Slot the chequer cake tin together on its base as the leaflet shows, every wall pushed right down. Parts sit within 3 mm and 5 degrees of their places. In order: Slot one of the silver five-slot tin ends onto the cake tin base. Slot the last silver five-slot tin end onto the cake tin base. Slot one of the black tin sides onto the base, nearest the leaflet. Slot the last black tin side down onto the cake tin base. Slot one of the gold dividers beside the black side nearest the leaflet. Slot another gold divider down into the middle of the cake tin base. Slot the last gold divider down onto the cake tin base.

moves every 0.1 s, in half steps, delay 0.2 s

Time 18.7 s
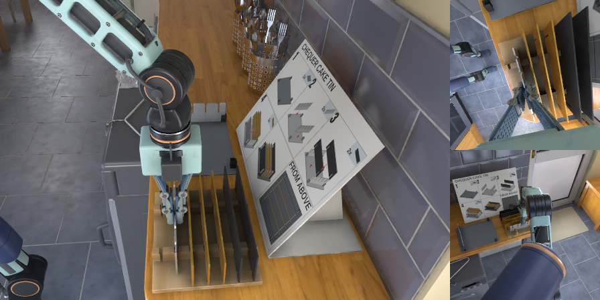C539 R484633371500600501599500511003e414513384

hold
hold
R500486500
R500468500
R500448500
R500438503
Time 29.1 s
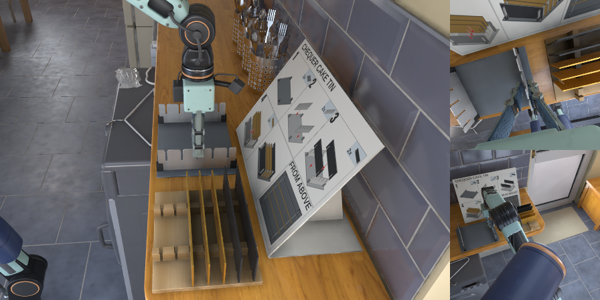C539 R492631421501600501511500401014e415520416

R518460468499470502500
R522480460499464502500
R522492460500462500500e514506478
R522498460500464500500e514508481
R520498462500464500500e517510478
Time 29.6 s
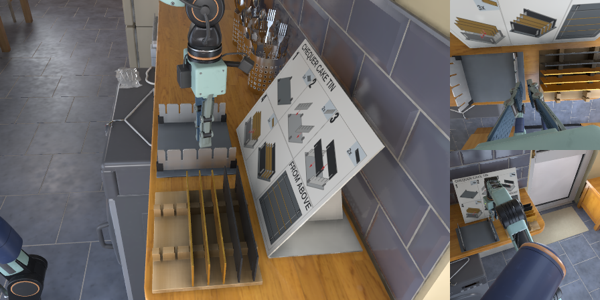C539 R496620414500600500535500406014e414517410

R520500462500464500500
R520502462500464500500
R522500460500462500500
R520500462500462500500
R520500462501464498500
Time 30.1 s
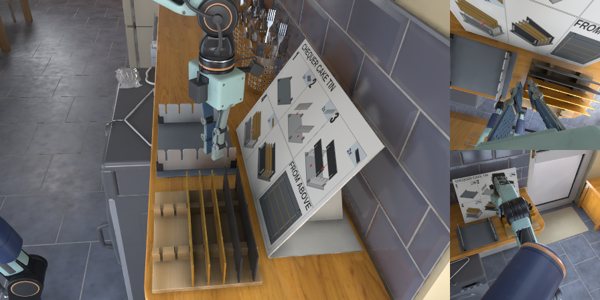C539 R502620403500600500565500424014e419520404

R522500463501464498500
R522500460500464500500
R520502462500464500500
R522500460498464499500
R520500462498464499500
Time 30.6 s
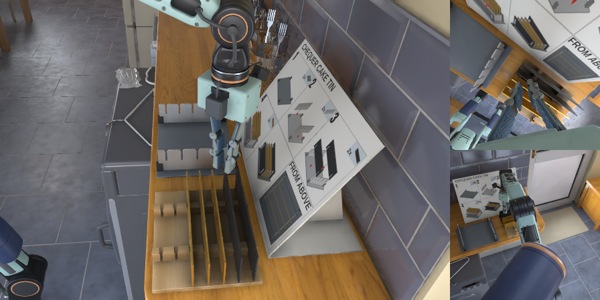C539 R508620393500600501587501451014e423524396

R520500462500462500500
R522500463501462498500
R522502460501464498500
R520502462501466498500
R518504465500468500500
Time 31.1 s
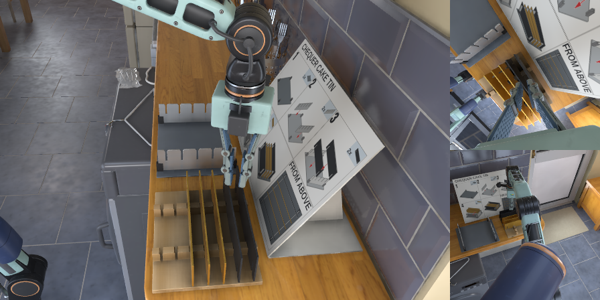C539 R513620382500600501599500484014e428529389

R515506471500472500500
R511510478498478499500
R509512487498486499500
R505508494500494500500
R501504498
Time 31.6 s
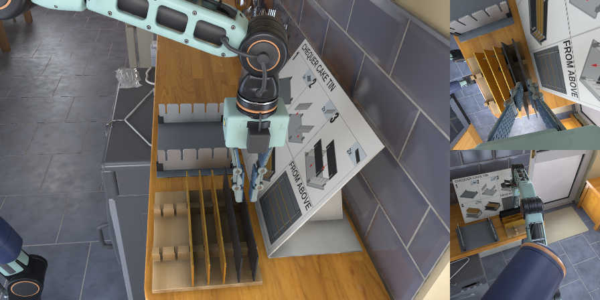C539 R517622374500600501600500510014e431535383

hold
hold
R502508501
R502518501498500499500
R500528500
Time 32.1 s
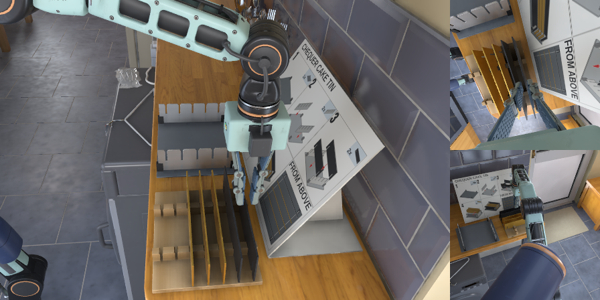C539 R518622374500600501599500511014e432536382

R499532502
R500532500
R500524500
R500512500
hold
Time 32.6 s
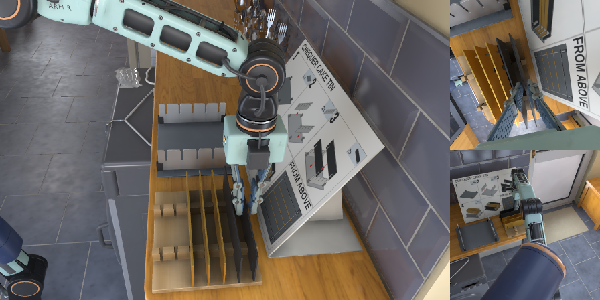C539 R518630374500600501599500511014e433538382

R500500500
R500500500501500498486
hold
R500500500500500500500
R500500500
hold
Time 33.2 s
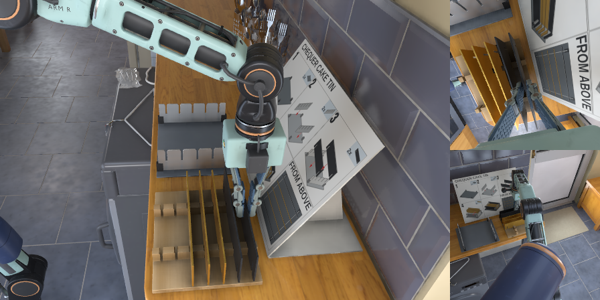C539 R518631374501600501599499511005e433538382

hold
hold
hold
R500486500
R500470500
R500448500
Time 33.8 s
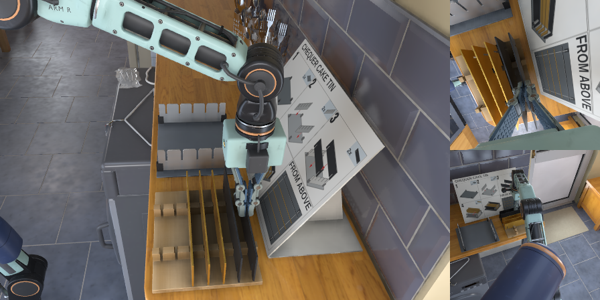C539 R518631374500600501599500511002e433538382

R499438504
R496436526
R493442553
R489460579
R486476594
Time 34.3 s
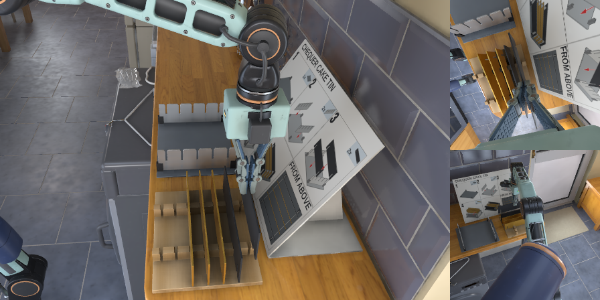C539 R517616378501600501599499511002e431534383

R484490603
R485496604e489490555
R484500603
R484498603
R485498602
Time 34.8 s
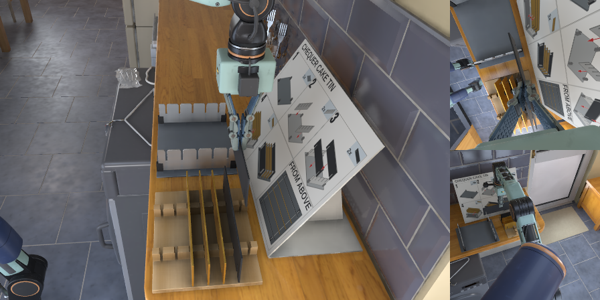C539 R514612404501600501599499511002e427529395

R487498603
R485502602
R484502597
R486504589
R489506579
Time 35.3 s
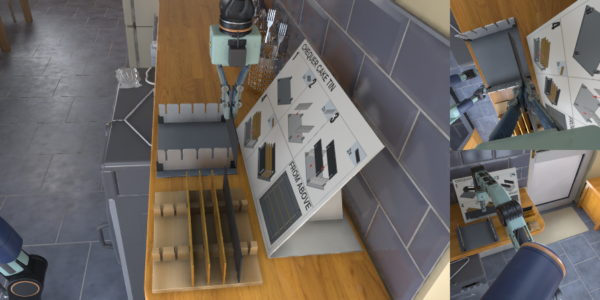C539 R510612432500600500599500511002e425530408

R492508557500500500500
R494510534
R497508516
hold
hold
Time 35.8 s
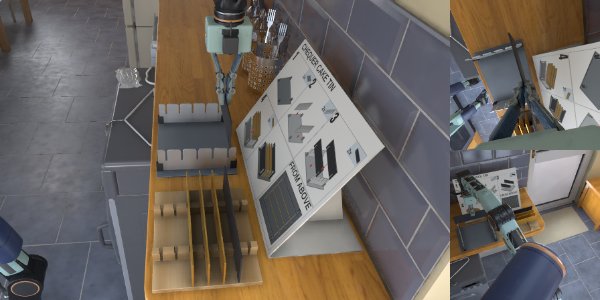C539 R507614448500600500599500511002e425534417

R501498498
hold
R500500500
R499506502
R496514505
R497518503502500501500
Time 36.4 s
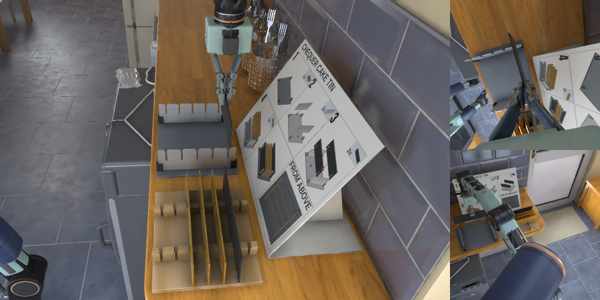C539 R507615448500600500599499511002e425534417

R499516502
R500518500
R500522500
R500532500
R500538500
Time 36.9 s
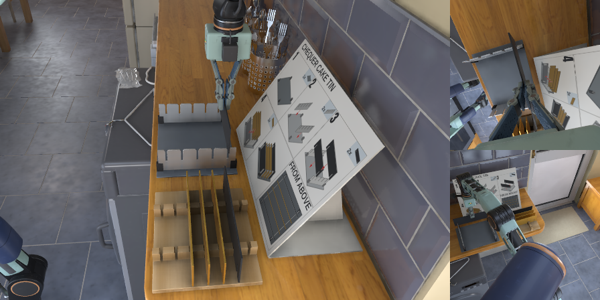C539 R507619448500600501599500511002e426535417

R500542500
R500542500
R500536500
R500526500
R499514502
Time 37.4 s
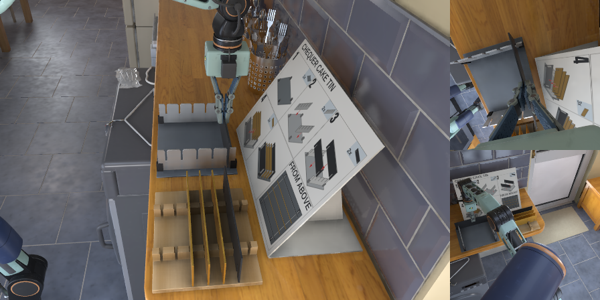C539 R507630448500600501599500511002e427538418

hold
hold
R500506500500500500510
R500506500500500500508
hold
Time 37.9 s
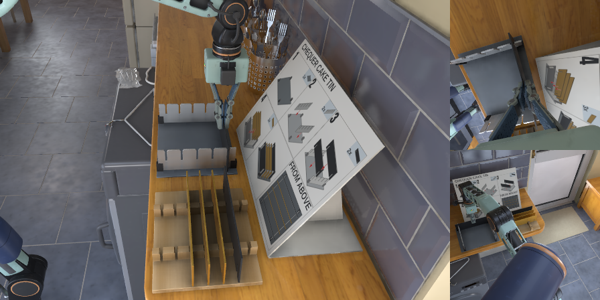C539 R507633448500600501599500511002e428539418

hold
hold
hold
hold
R500484500
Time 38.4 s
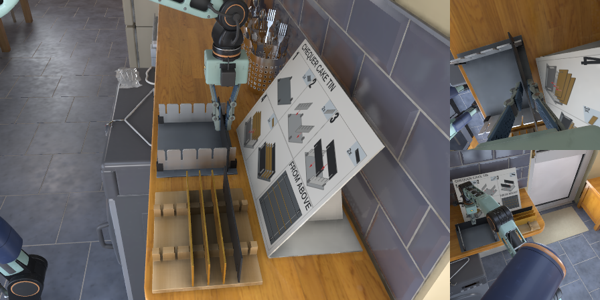C539 R507633448500600501599500511014e428539418

R498466499
R501448487
R502442470
R504456437
R505474406
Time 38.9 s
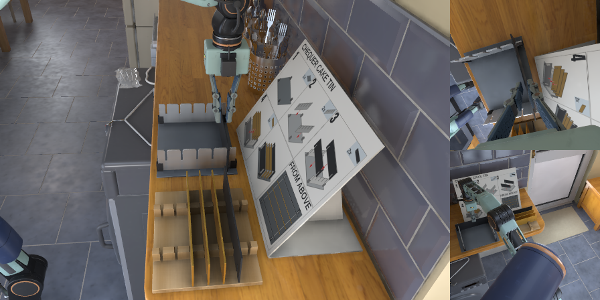C539 R507625447500600501599499511014e427536417

R506488391
R507494389e496476456
R506498391
R506500391
R507500389
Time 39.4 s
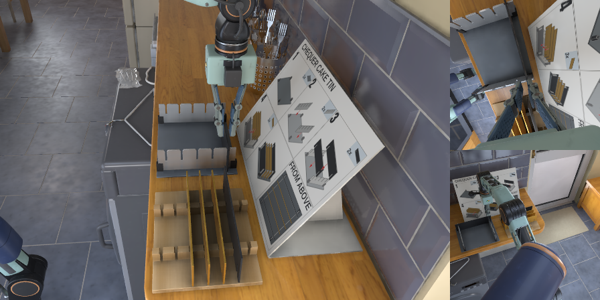C539 R508620421500600501599500511014e425528405

R507500392
R506500393
R506502393
R506504402
R504506413
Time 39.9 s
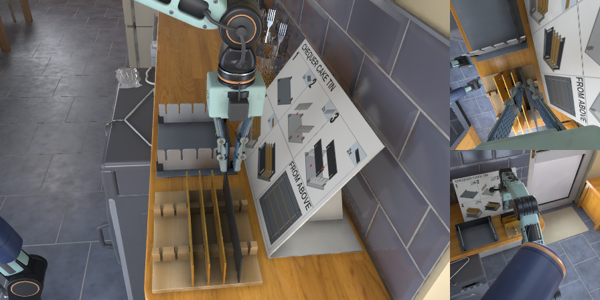C539 R510620391500600502599500511014e425526392

R503510439
R503514460
R503510481
hold
hold
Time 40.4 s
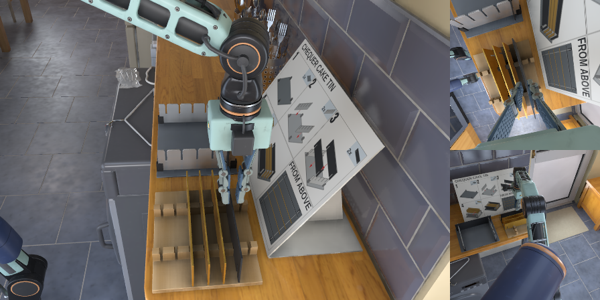C539 R511622374500600502599500511014e427528382

hold
R499510502
R499520502
R499528502
R500532500
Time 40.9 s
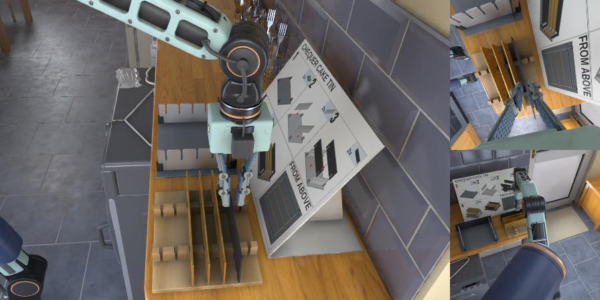C539 R511624373500600501599500511014e427528382

R500532500
R500526500
hold
hold
R500500500500500500486
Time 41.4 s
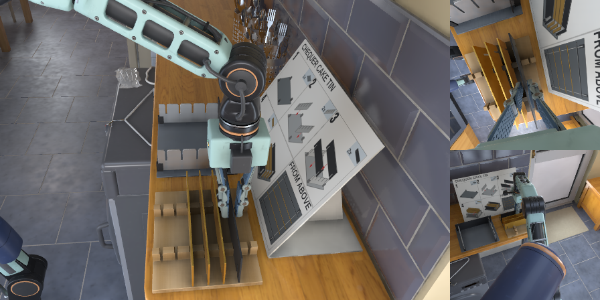C539 R511631374500600501599500511014e429531382

hold
hold
hold
hold
hold
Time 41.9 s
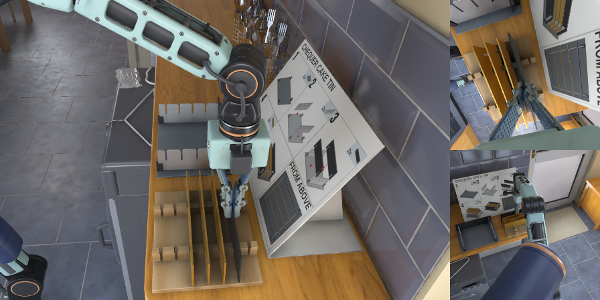C539 R511631374500600501599500511002e429531382

hold
hold
R500484500
R500466500
R500444500
R497434503
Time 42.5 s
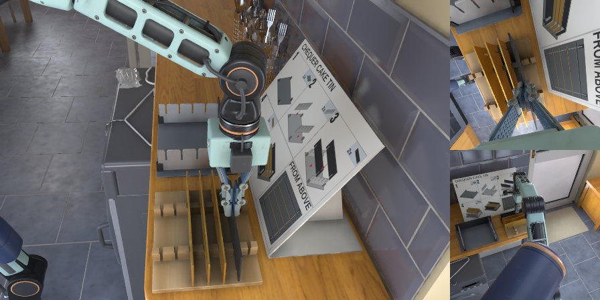C539 R511629374500600501599500511002e429531382

R483436528
R467444559
R454462582
R448480590e456452547
R445494593
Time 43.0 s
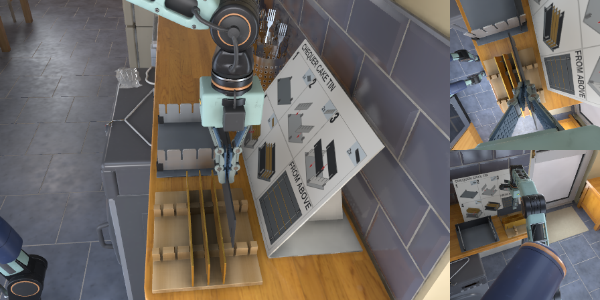C539 R506614382501600501599499511002e423522385

R445496596
R445498596500500500500
R444498597
R445498596
R445498596
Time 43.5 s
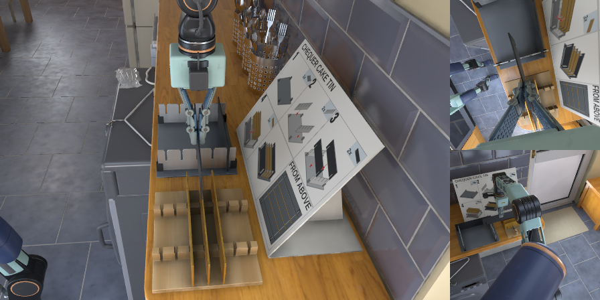C539 R491612408501600501599499511002e411511396

R445500596
R448500593
R452502585
R457506574
R468510554503500500500
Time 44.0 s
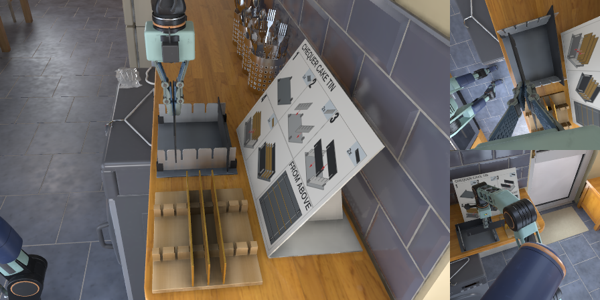C539 R477612433501600501599499511002e402506405

R481512534
R490508515
hold
hold
hold
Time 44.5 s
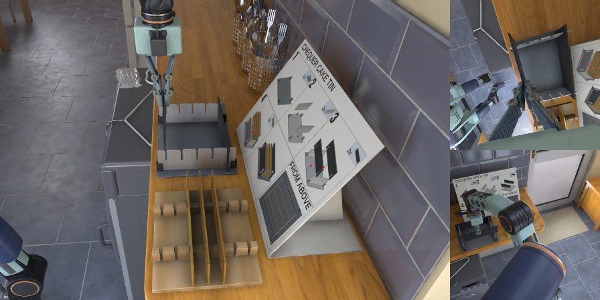C539 R471615444501600502599499511002e399505409

R502508501
R500516503499500502500
R500520503
R499516502
R500516500
R500522500
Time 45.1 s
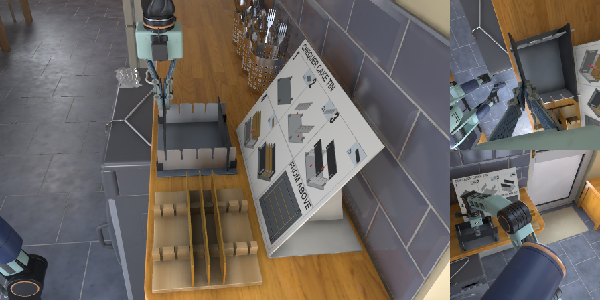C539 R471618444500600501599500511002e401506410

R500532500
R500540500
R500542500
R500540500e511514515
R499536502
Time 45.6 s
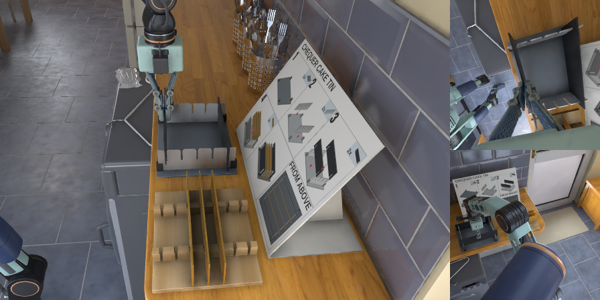C539 R471626444500600501599500511002e404509411

R499528502
R500516500
R500508500500500500500
hold
hold
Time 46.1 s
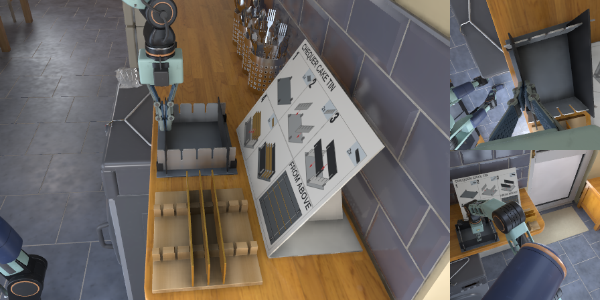C539 R471633444501600501599499511002e406511414

R500508500500500500510
R500508500500500500508
hold
hold
hold
hold
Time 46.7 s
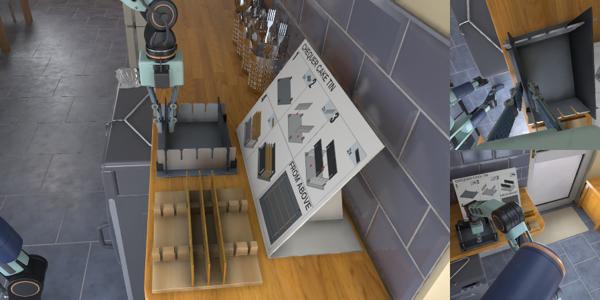C539 R471634444500600501599499511014e407512414

hold
R500484500
R500466497
R506452484
R515450468
R530464439
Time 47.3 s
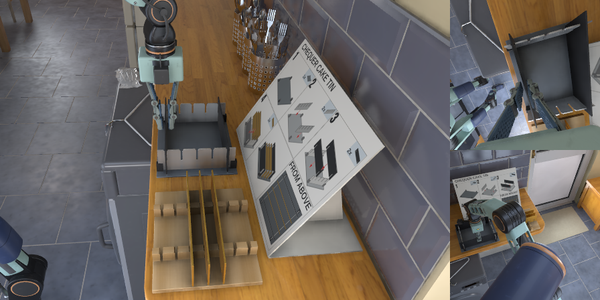C539 R471630444501600501599499511014e405510413

R543482412
R547494398
R547498398
R549500399
R547502401
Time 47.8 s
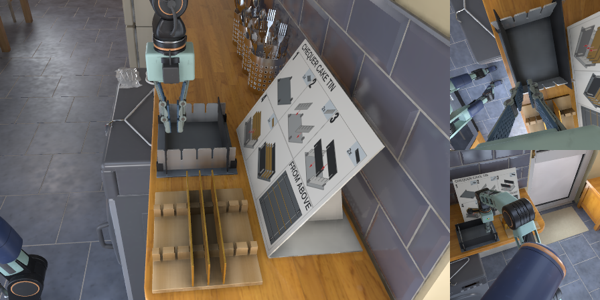C539 R479622426501600501599499511014e406508404

R547500398
R547500398
R549500399
R547502398
R546502402
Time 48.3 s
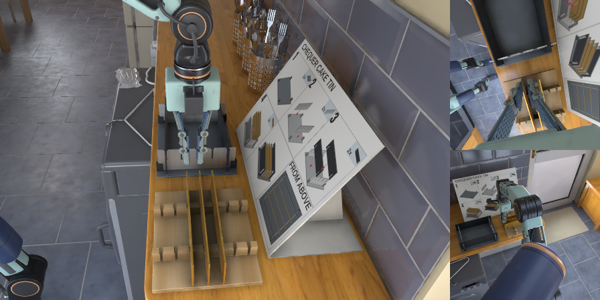C539 R492622399500600502599500511014e414513393

R541504411e532536470
R530510436e524530481
R518516465e516520488
R508512485e508508494
hold
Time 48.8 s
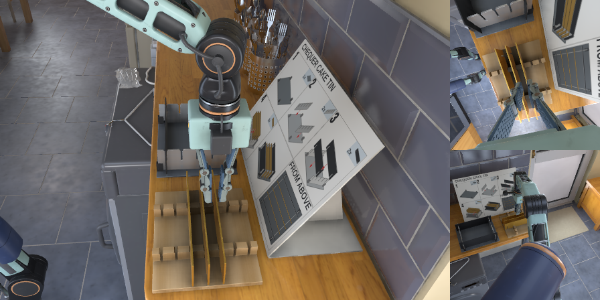C539 R503623375500600502599500511014e422522383

hold
hold
R500508500
R500518500499500502500
R500530500
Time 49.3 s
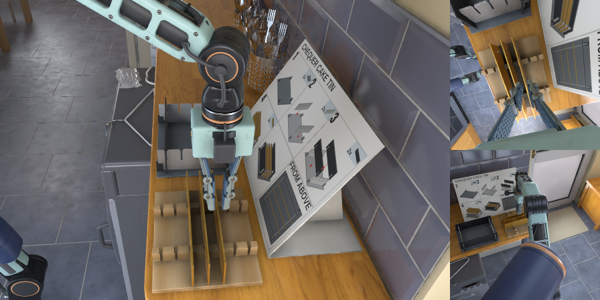C539 R504625373500600501599499511014e423523382

R502532501
R500530500
R500524500
R500514500
hold
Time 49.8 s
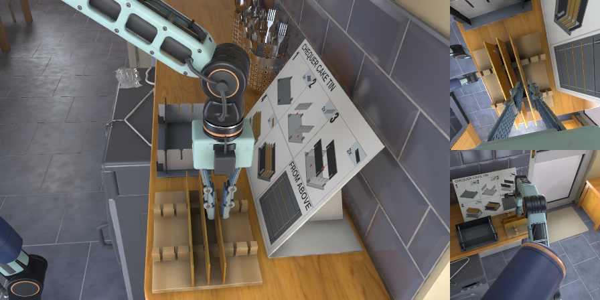C539 R504632373500600501599500511014e425526382

hold
R500498500500500500486
hold
R500500500
hold
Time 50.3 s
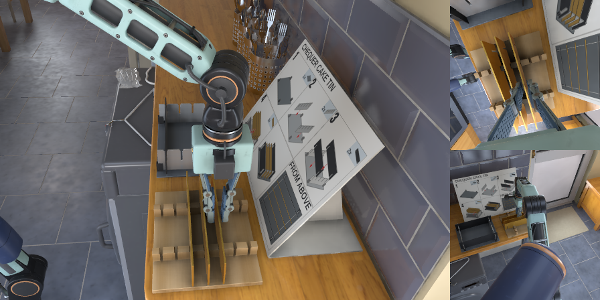C539 R504634373500600501599500511011e426527382

hold
hold
hold
hold
R500486500
R500470500
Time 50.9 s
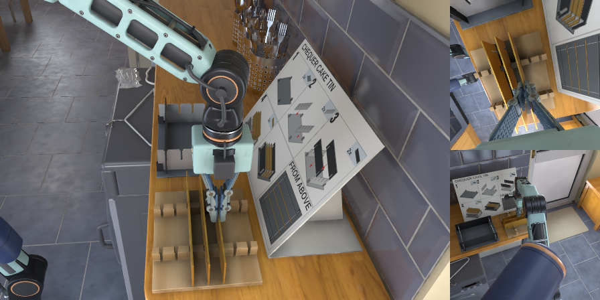C539 R504634373500600501599500511002e426526382

R500450500
R499438504
R499434526
R495442554
R491460580500500500500
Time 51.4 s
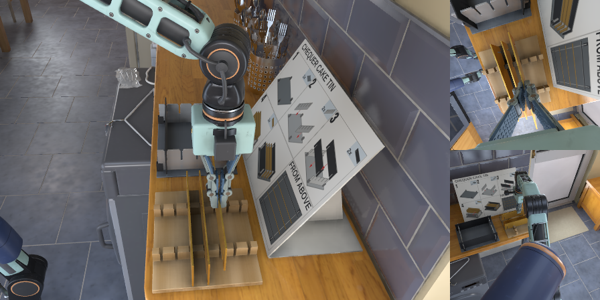C539 R504622373500600501599500511002e423523383

R491476596
R491490601
R491496601
R491498604
R490498603501500498500
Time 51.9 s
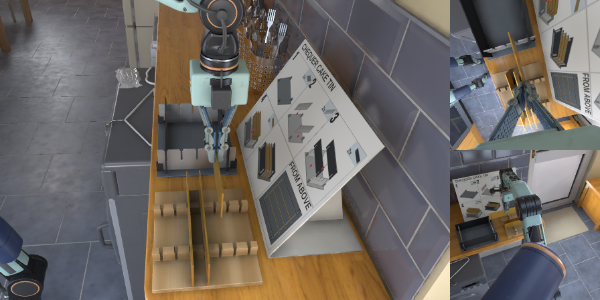C539 R502615397500600501599500511002e419518392

R488500604
R490500606
R491500604
R492502597503498500500
R492504588
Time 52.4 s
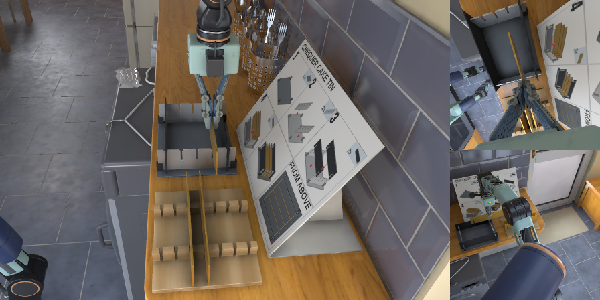C539 R499614425501600501599499511002e417518403

R491506577501500498500e500514543
R494510558
R497512537
R500506516
hold
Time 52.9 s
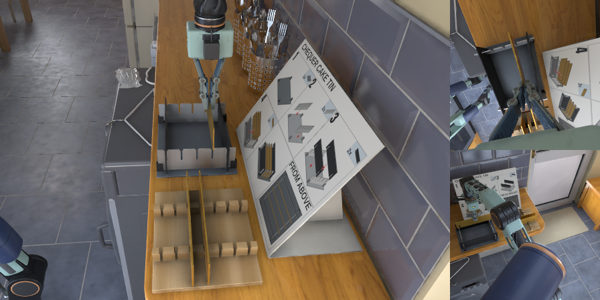C539 R498616446501600501599499512002e418522414

hold
hold
R502510501499500502500
R502518504499500504500
R502520504
R502516501
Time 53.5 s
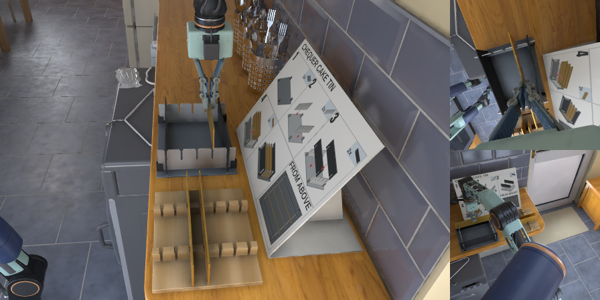C539 R498618447501600501599499512002e418524415

R500518500
R500522500
R500530500
R500538500
R499544502
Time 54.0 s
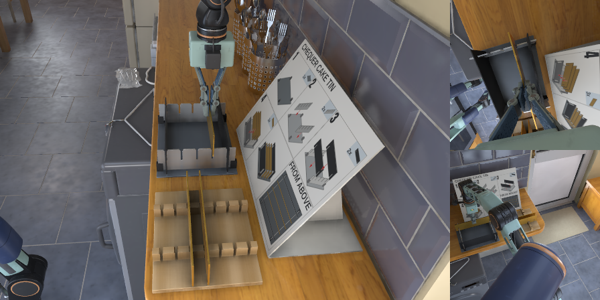C539 R498623447499600501599501512002e421527416

R500542500
R500536500
R500528500
R499514502
hold
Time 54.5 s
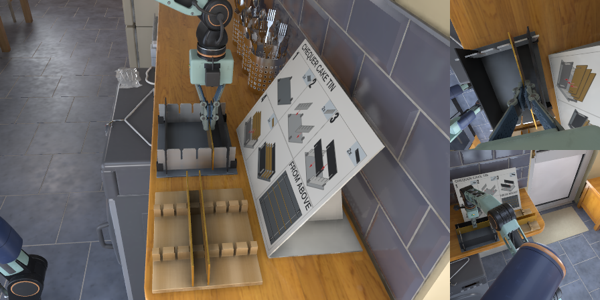C539 R498634447499600501599501512002e423531417

R500508500
hold
R500508500499500502510
R500508500499500502508
hold
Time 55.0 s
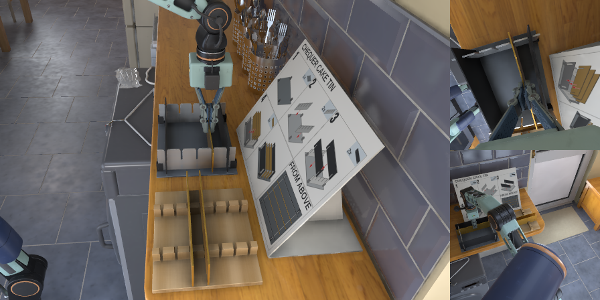C539 R498635447500600501599500512002e423531417

hold
hold
hold
hold
R500484500
R500464500
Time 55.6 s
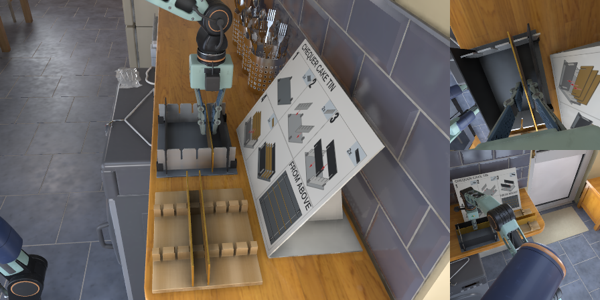C539 R498636447499600501599501512014e424532417

R500446497
R499440486
R500454449
R501476411
R501490389
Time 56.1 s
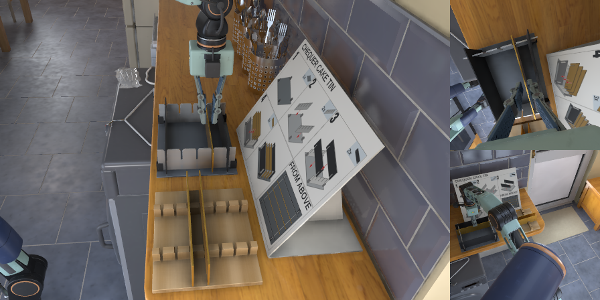C539 R498626446499600501599501512014e421527415

R500494388500500500500
R500498388
R500500388
R500500385e494486458
R500500388
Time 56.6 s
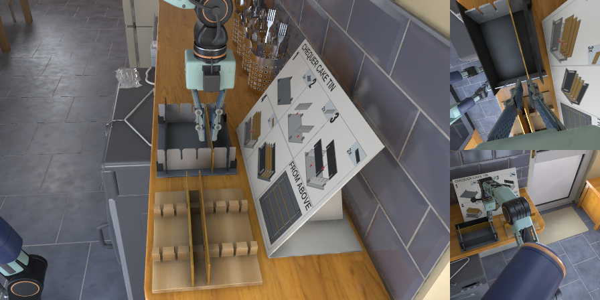C539 R498622419500600501599500512014e419519402

R500500391
R500500388498500499500
R500500391
R499504401
R501512429
